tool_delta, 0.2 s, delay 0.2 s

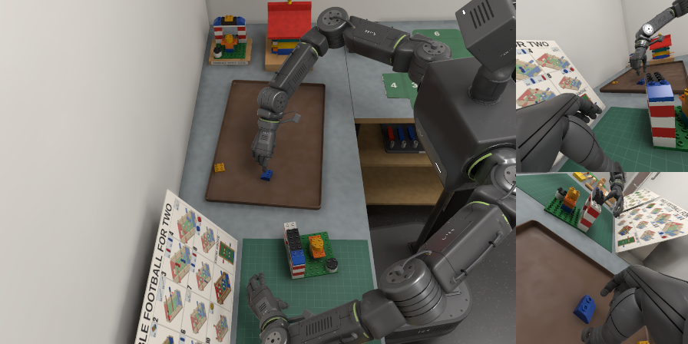R -16 1036 830, 0 100 0, -33 0 -94, 33, tips 12 8 104, 12 70 105, 6 37 62, -9 34 55, -18 33 50. L -10 1027 408, 20 81 55, 66 30 -69, 81, tips 13 10 103, 18 -89 104, 3 -90 105, -11 -90 102, -24 -88 86. Base. Camera 1093, -4 79 61, 100 5 0

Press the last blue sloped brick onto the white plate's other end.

R501513518500500500493t500506500i500495500m500500500l500500500 L500500500t500500500i500500500 B500500500
